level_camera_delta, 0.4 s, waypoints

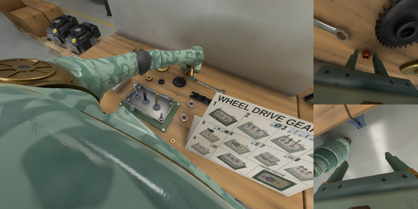R 445 409 -355, 0 100 -1, 77 -1 -64, 110. L 217 519 551, 13 90 41, -96 1 29, 43. Base. Head 40 60. Camera 538, 0 87 50, 100 0 0

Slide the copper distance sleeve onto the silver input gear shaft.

R500500500 L500500500500500500460 B500500500
